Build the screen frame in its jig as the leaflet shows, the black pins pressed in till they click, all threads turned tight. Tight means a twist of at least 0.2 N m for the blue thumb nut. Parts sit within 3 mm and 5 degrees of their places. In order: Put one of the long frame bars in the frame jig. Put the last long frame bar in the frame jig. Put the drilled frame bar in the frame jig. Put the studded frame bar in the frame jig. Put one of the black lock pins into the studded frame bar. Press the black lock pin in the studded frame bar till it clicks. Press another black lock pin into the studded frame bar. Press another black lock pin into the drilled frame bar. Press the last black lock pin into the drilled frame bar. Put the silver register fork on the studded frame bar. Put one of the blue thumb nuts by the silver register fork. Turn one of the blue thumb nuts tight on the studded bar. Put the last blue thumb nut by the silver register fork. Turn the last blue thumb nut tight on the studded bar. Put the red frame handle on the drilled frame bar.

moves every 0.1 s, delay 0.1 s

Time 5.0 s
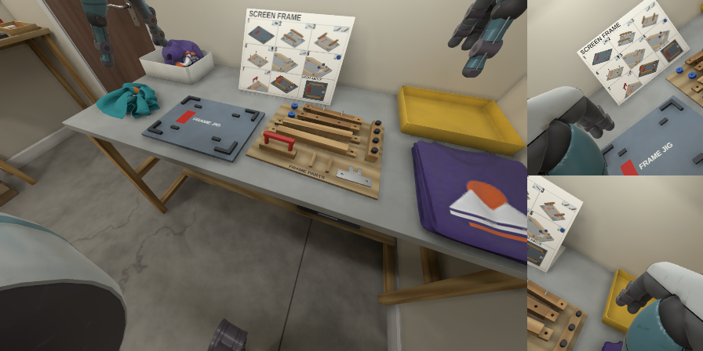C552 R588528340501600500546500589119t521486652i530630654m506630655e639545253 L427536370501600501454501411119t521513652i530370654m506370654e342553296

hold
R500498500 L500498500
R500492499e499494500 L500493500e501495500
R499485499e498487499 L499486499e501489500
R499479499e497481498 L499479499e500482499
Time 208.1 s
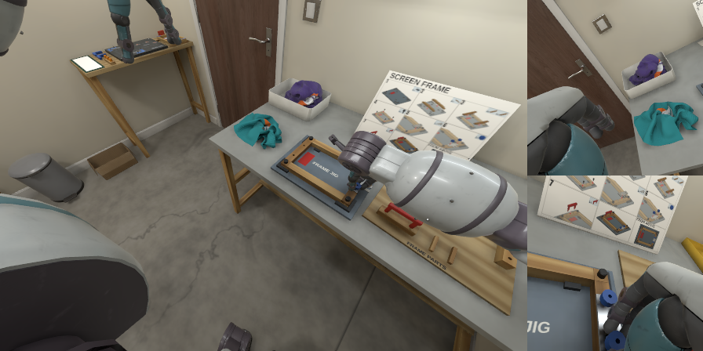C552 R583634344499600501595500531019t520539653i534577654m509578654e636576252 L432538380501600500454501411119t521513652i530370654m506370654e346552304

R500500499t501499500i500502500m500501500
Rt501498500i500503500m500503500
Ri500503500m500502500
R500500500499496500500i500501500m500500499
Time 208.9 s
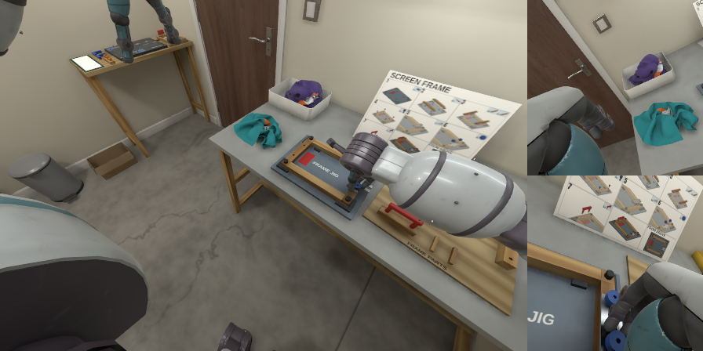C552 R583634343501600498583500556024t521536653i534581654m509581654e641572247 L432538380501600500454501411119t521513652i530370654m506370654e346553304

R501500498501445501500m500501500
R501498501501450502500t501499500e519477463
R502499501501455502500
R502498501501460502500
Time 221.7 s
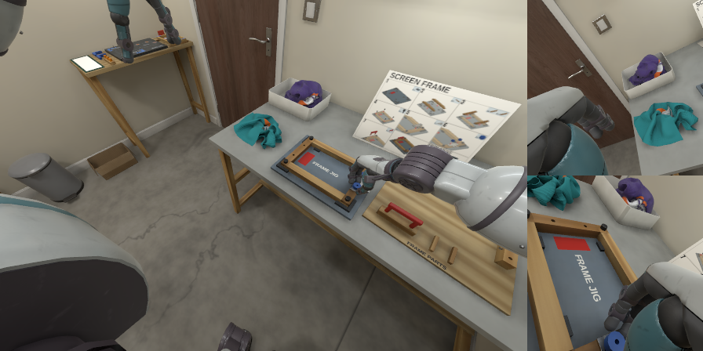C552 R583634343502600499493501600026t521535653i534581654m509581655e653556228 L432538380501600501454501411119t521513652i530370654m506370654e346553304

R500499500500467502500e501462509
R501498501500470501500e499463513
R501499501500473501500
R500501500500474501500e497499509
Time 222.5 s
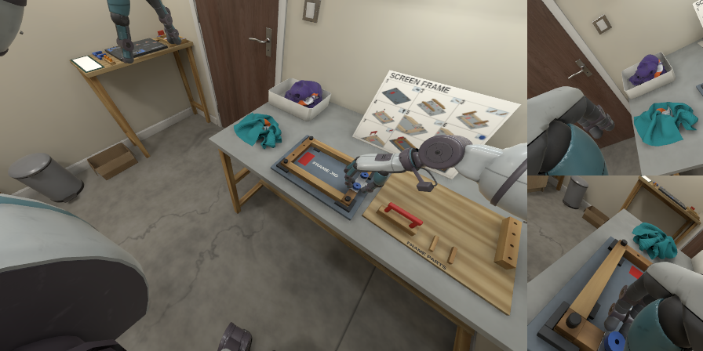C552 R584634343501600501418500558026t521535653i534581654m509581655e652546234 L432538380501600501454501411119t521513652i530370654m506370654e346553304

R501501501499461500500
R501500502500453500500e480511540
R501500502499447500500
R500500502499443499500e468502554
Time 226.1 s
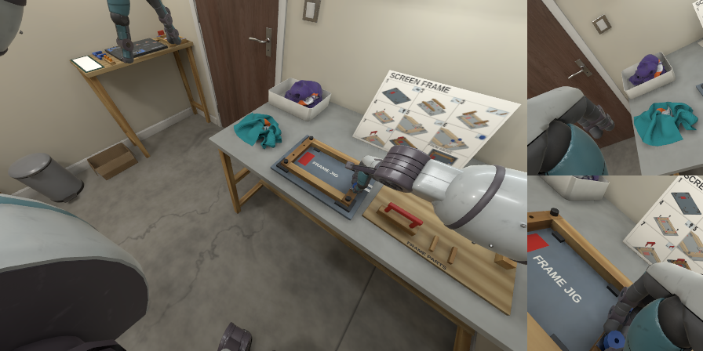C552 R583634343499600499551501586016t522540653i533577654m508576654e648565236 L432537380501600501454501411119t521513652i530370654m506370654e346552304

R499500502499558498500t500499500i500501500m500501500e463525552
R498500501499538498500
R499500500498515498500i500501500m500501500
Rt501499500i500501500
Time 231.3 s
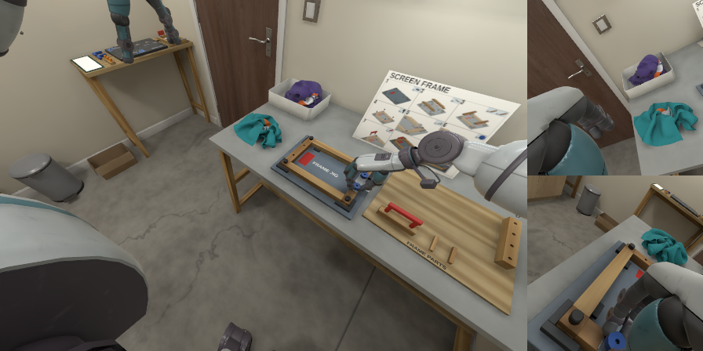C552 R584635343500600500420500560014t518540652i534573654m509577654e652546234 L432538380501600501454501411119t521513652i530370654m506370654e346553304

R500500499500526500500
R500500499500520500500t511524491m499486494e503497492
R501500499501511500500
hold
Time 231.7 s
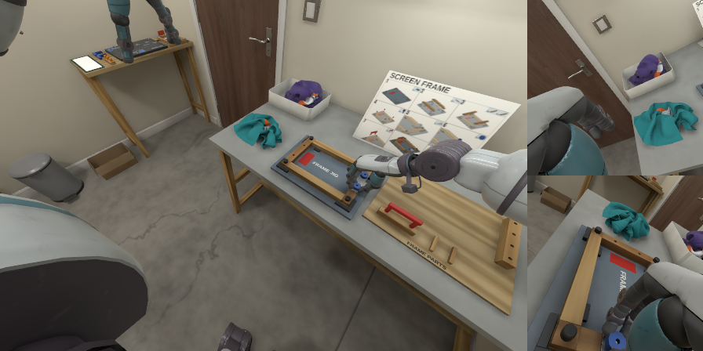C552 R584635343500600500445500583014t517541652i534573654m509577654e654541231 L432538380501600501454501411119t521513652i530370654m506370654e346553304

hold
hold
R500500500499511499500t512524492i497488495e501511495
R499500500499523500500e501526490
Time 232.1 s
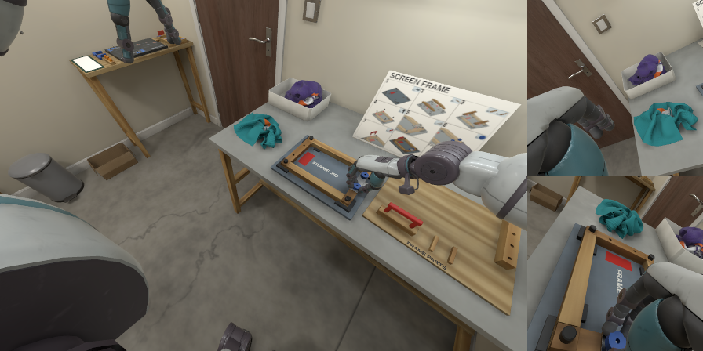C552 R584635343500600501447499585014t518541652i534573654m509577654e654541230 L432538380501600501454501411119t521513652i530370654m506370654e346553304

R499500500500528500500e500537488
R500500499501528500500e498539490
R501500500501519499500
hold
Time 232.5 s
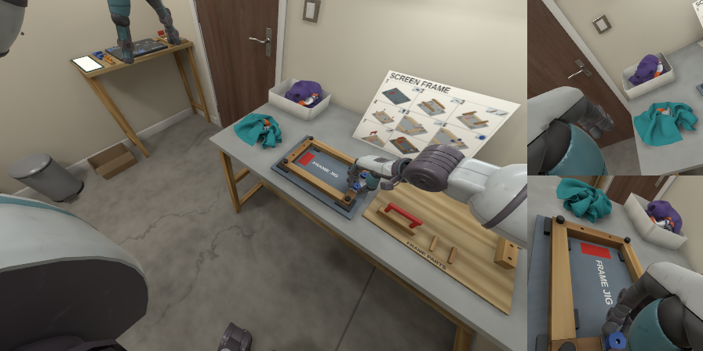C552 R583635343500600500479500598014t518541652i534572654m509578654e654554226 L432538380501600501454501411119t521513652i530370654m506370654e346553304

Rt513525492m499485494e499505499
R501500499500501500500
hold
R501500500
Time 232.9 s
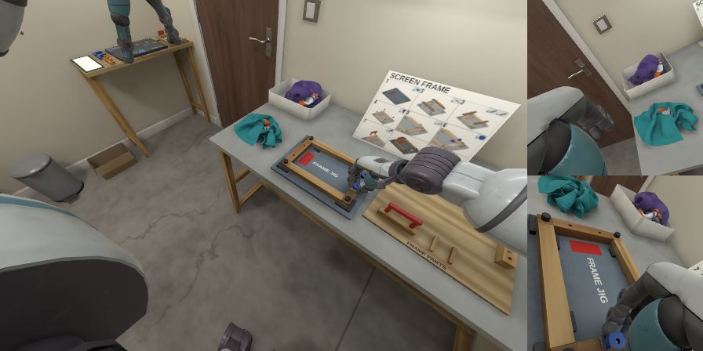C552 R583635343500600501486499599014t519541652i534573654m508577654e653558225 L432538380501600501454501411119t521513652i530370654m506370654e346553304

R500500500500511500500
R500500500499528500500
R500500500500530500500e494514511
R500500500501517499500
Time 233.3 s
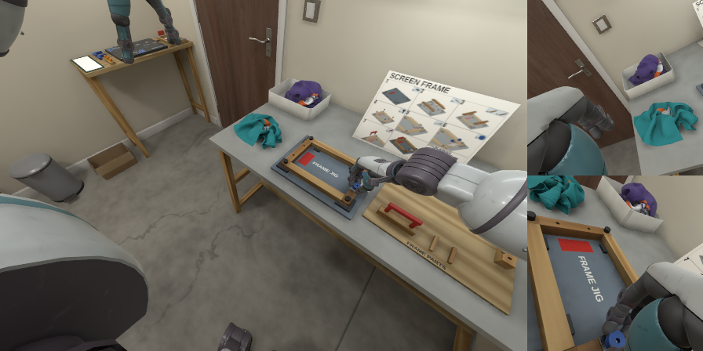C552 R583635343500600500503500600014t520541652i534573654m508577654e652561227 L432538380501600501454501411119t521513652i530370654m506370654e346553304

R501500500
hold
Rt512524490i496487495m500485493
R501500500499507500500
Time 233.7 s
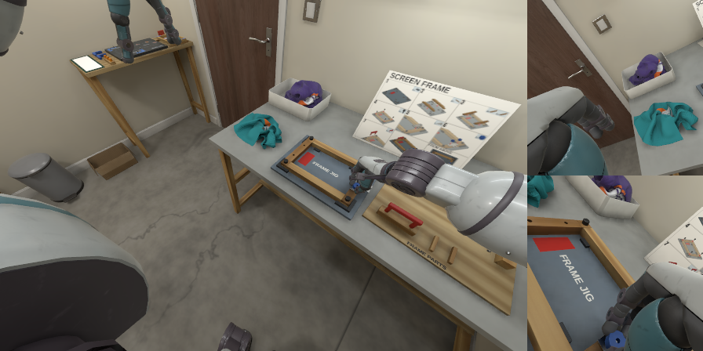C552 R583634343501600501517499598014t520541653i534573654m508577654e652562228 L432538380501600501454501411119t521513652i530370654m506370654e346553304

R501500500499518500500
R500500500500520500500
R500500500500512500500
R501500500500505500500
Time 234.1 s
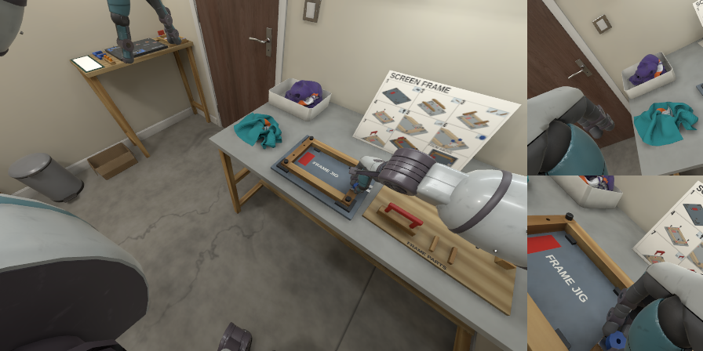C552 R583634343500600500532499595014t519541652i534573654m509578654e650565231 L432538380501600501454501411119t521513652i530370654m506370654e346553304

R502499499t515526491i497489496
hold
Rt505513497i499495499m500491497
R502500499t490496500i501501500m500499500
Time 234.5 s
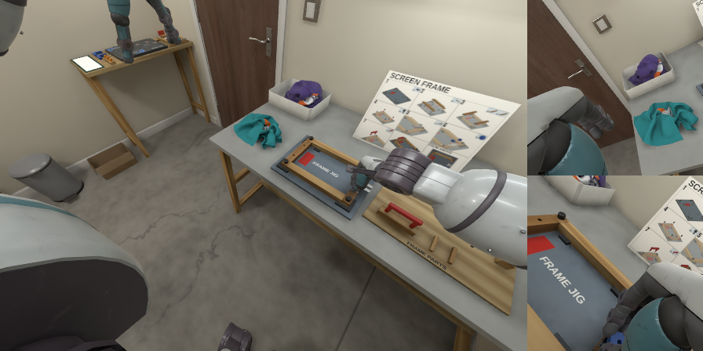C552 R583634343500600501537499593010t530544651i533571653m509578654e649566232 L432538380501600501454501411119t521513652i530370654m506370654e346553304

Rt490495500i501502500m500501500
Rt490496500i500502500
Rt494498500i500502500m500501500
Rt497499500i499502500
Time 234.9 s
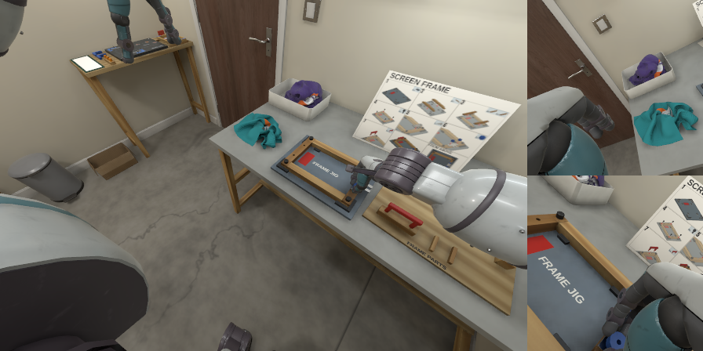C552 R583634343500600501538499592017t522539652i534573654m509580655e649566232 L432538380501600501454501411119t521513652i530370654m506370654e346553304

Rt498496500i499505500m500504500
Rt498495499i499505500m500504499
Ri500505500
Rt500499500m500500499
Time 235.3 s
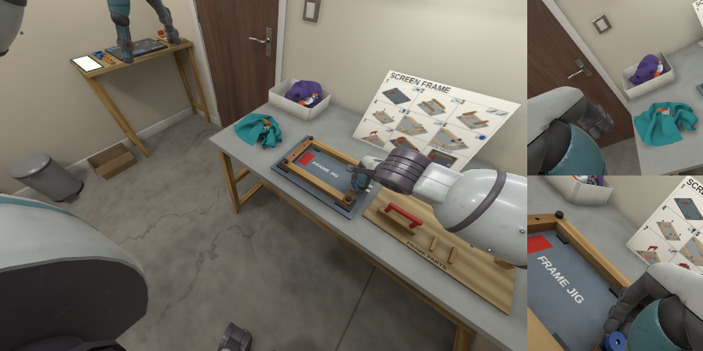C552 R583634343500600501539499592025t518535652i533578654m509583655e649566232 L432538380501600501454501411119t521513652i530370654m506370654e346553304

R499496500t502498501i500507500m500501500
R499488500i500505500e502491501
R506482494500502500500t503499501i500503501m500500501
R517480483499506500500
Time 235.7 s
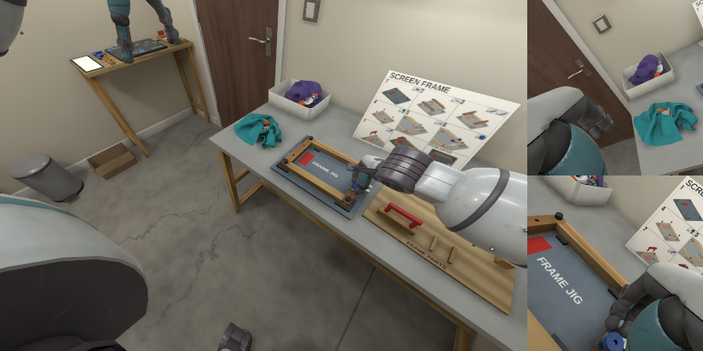C552 R583632343500600501538499592032t519532652i534584654m509584654e650564232 L432538380501600501454501411119t521513652i530370654m506370654e346553304

R529483472499511500500
R536487464500514500500e513489462
R539493460500515500500e512489458
R540496460500516500500e510491457
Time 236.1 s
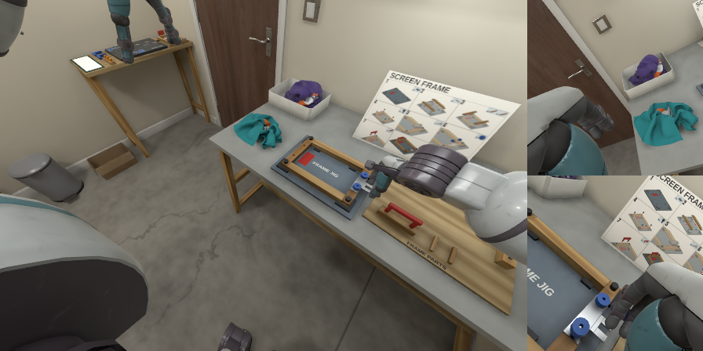C552 R594625333500600501551499586032t521532653i534584655m509584655e654560221 L432538380501600500454501411119t521513652i530370654m506370654e346553304

R537501464499515500500e507494462
R531506470499512500500e504498468
R521507480499508499500e502499480
R510505491
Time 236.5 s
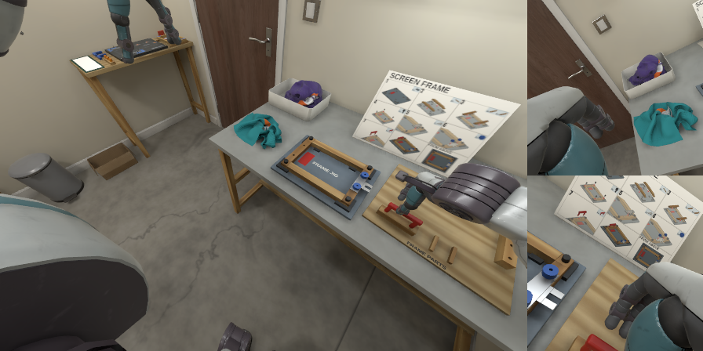C552 R609625317500600501568500574032t521532653i534584655m509584655e658557204 L432538380501600501454501411119t521513652i530370654m506370654e346553304

hold
hold
hold
R500505501
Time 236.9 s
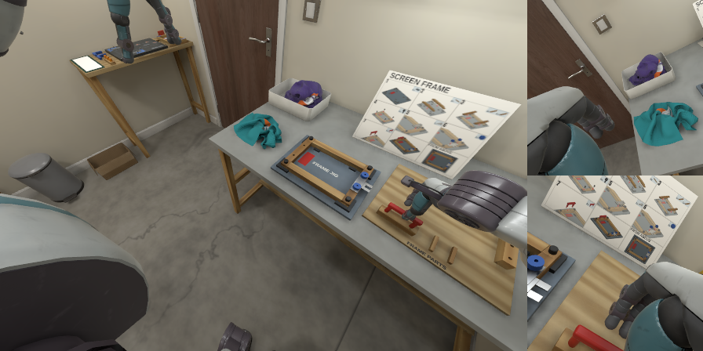C552 R612626315501600500570499571032t521532653i534584655m509584655e658557201 L432538380501600501454501411119t521513652i530370654m506370654e346553304

R500511501499500501500t500501501i500498500m500498500
R500513501t500504501i500494500m500494500
R500511501t500505500
R500507500t500506500i500494500m500494500
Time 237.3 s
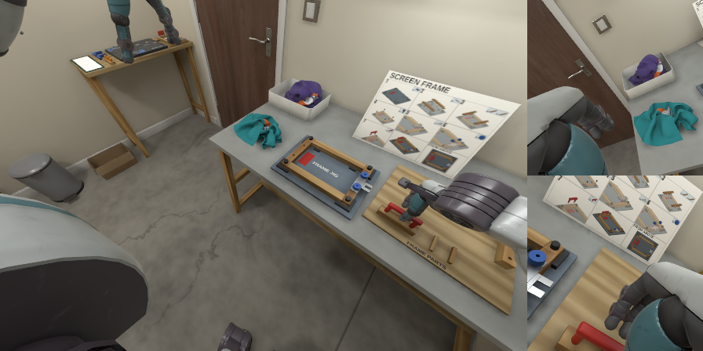C552 R612630315500600499570501571029t521533654i534582655m509582655e658558202 L432538380501600501454501411119t521513652i530370654m506370654e346553304

R500503500t500506500i500494500m500494500
Rt500505500i500494500m500494500
Rt500505500i500494500m500494500
Rt500501500m500499500
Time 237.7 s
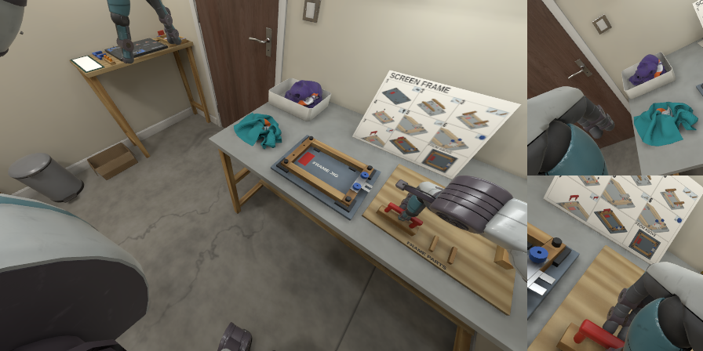C552 R612631316500600499570501571015t521540654i534575655m509574655e657559202 L432538380501600501454501411119t521513652i530370654m506370654e346553304

Rt501510497i499496498m500496497
Rt502519494i498493497m500492496
Rt503526491i498490496m499489495
Rt503524492i498489496m499489495
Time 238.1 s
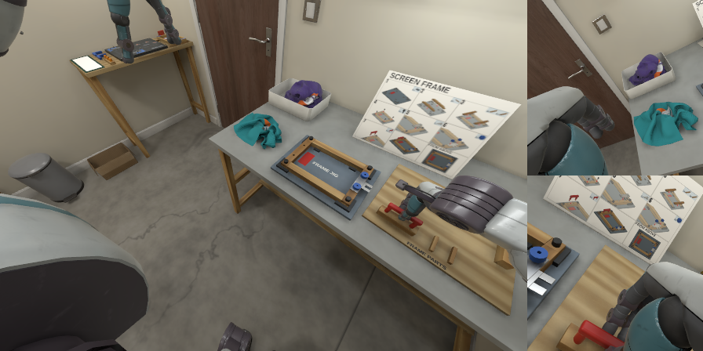C552 R612631316500600499570501571011t521541653i534573655m509573654e657559202 L432538380501600501454501411119t521513652i530370654m506370654e346553304

Ri498488496m499488495
hold
hold
R500496500
R500492500
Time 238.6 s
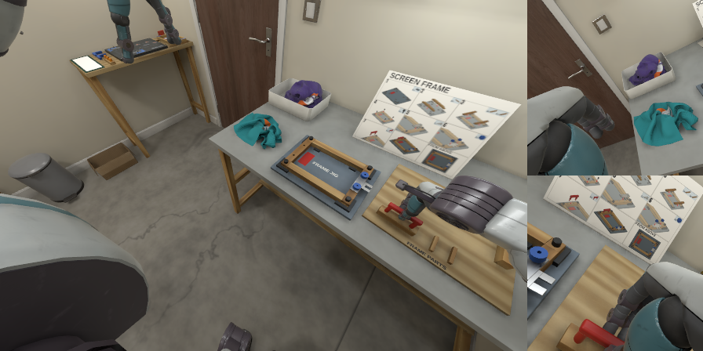C552 R612631316500600499570501571010t521542653i533573655m509573655e657559202 L432538380501600501454501411119t521513652i530370654m506370654e346553304

R500488500
R500486500
R500484500
R500485500e502491500
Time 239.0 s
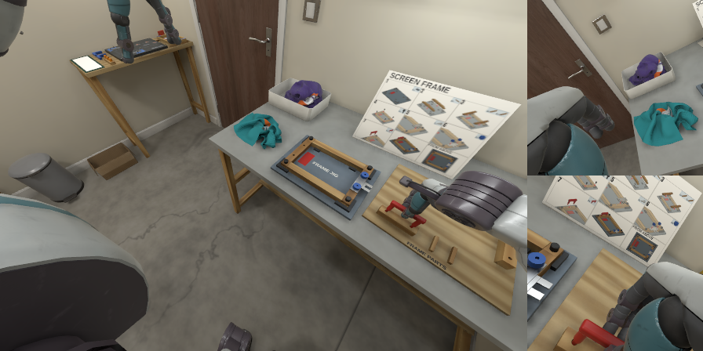C552 R612627315500600499570500571010t521542653i533573655m509573655e658558202 L432538380501600501454501411119t521513652i530370654m506370654e346553304

R500491500
hold
R500499500
hold
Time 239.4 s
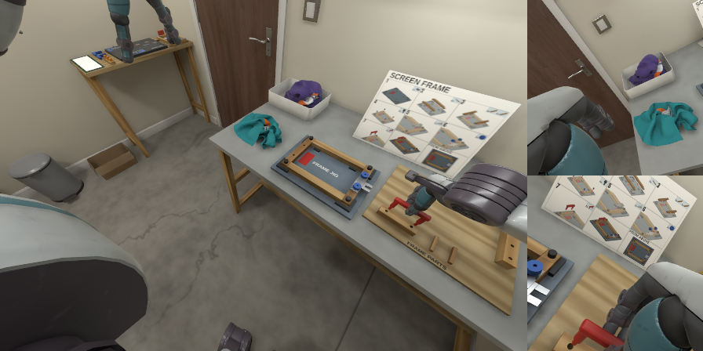C552 R612623315500600499570501571010t521542653i533573655m509573655e658555202 L432537380501600501454501411119t521513652i530370654m506370654e346552304

hold
hold
R491492509500495500500
R481485520500488500500
R472484531500482500500
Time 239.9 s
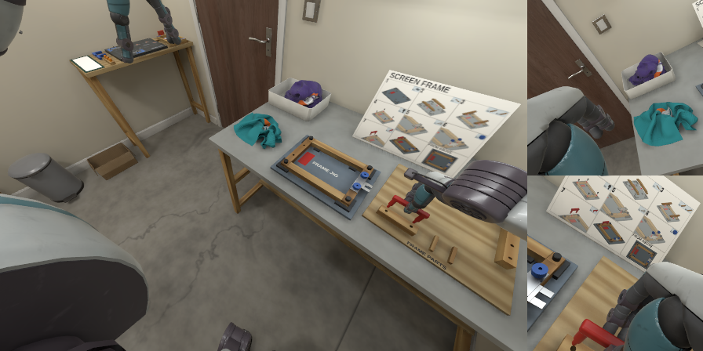C552 R609620318500600499566500575010t521542653i533573655m509573655e658555203 L432537380501600501454501411119t521513652i530370654m506370654e346552304

R466488538501478500500e496497532
R462490541501476500500e494496536
R461492541501475500500e492497538
R461494541501475501500e491499537
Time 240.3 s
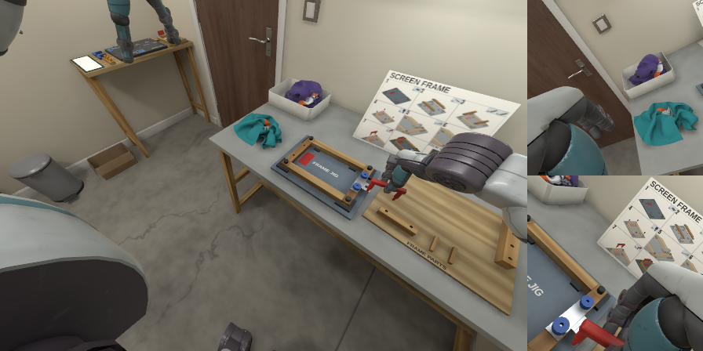C552 R595616334501600500539500592010t521542653i533573655m509573655e656554216 L432538380501600501454501411119t521513652i530370654m506370654e346553304

R461497541501475501500e489501538
R461496543501474501500e487499540
R461498543501474501500e485499541
R461499542501475501500e482499542
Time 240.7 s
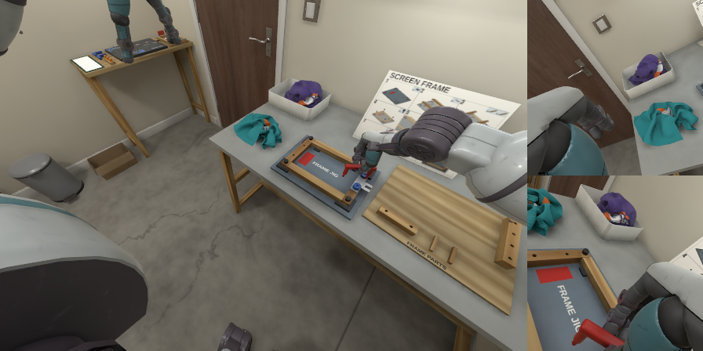C552 R578614351500600500503500600010t521542653i533573655m509573655e651553234 L432537380501600501454501411119t521513652i530370654m506370654e346552304

R461500542501475501500e480499542
R461500542501475501500e477499543
R461503542501475501500e473501545
R461504542501475501500e470503545
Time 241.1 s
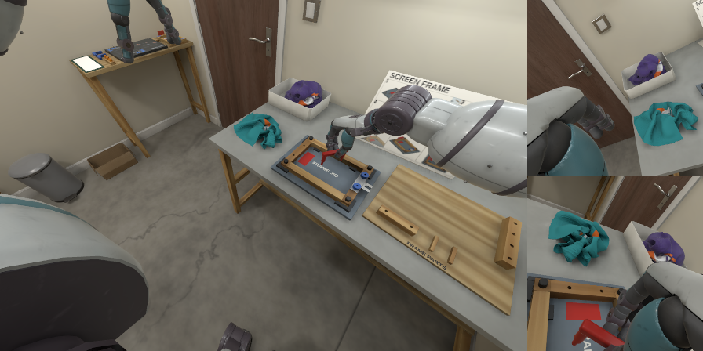C552 R562614369500600500466500594010t521542653i533573655m509573655e642553252 L432538380501600501454501411119t521513652i530370654m506370654e346552304

R461507542501475500500e466507545
R462509542502475500500e461511544
R463513539502477501500e459515541
R471518531501482501500t502523492
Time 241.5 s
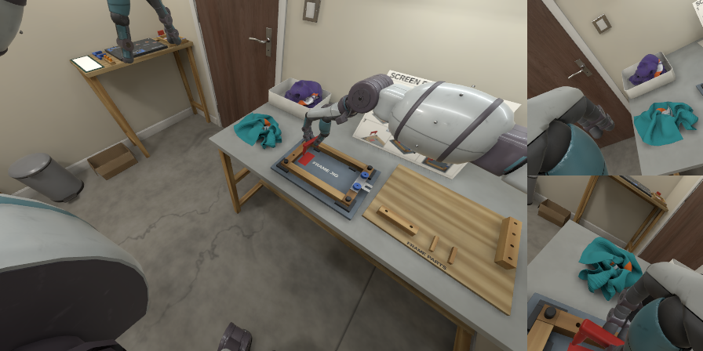C552 R546618387500600501435499576010t521542653i533573655m509573655e628555272 L432538380501600501454501411119t521513652i530370654m506370654e346552304

R480521521501488500500
R491512511501494500500
hold
hold
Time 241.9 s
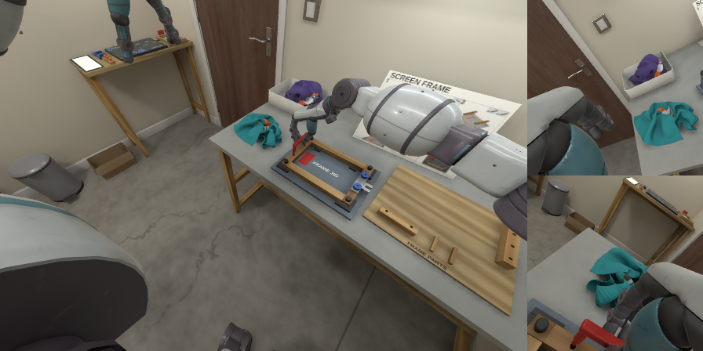C552 R538624395499600501424499565010t521542653i533573655m509573655e615561282 L432538380501600500454501411119t521513652i530370654m506370654e346552304

R500500499501500500500
hold
R500503499501500500500
R501505499
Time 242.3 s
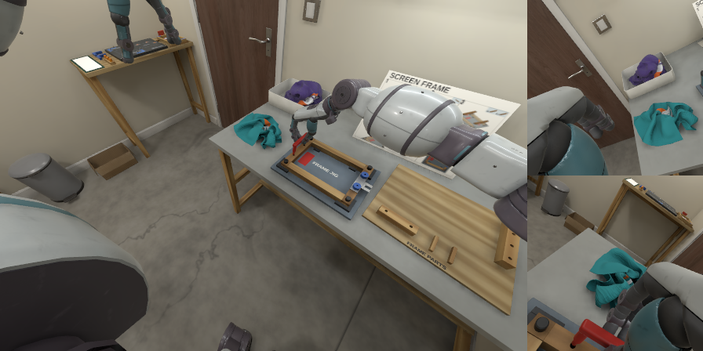C552 R538624395499600502424498565010t521542653i533573655m509573655e615562282 L432538380501600501454501411119t521513652i530370654m506370654e346553304

R501506499501500500500
R501504501
R500502500
R499501500
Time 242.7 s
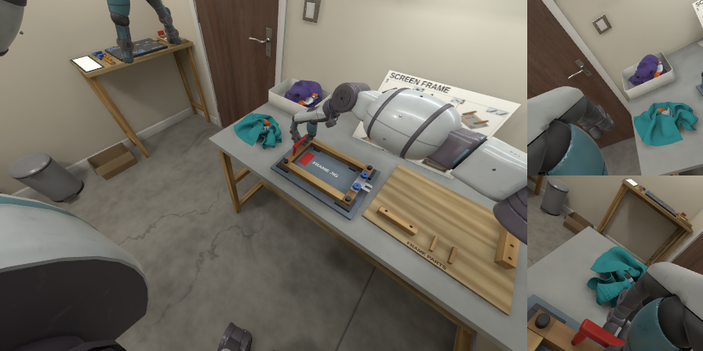C552 R539626395499600503424497565010t521542653i533573655m509573655e616563281 L432538380501600501454501411119t521513652i530370654m506370654e346553304

R500501500
hold
R501502500
R500503500
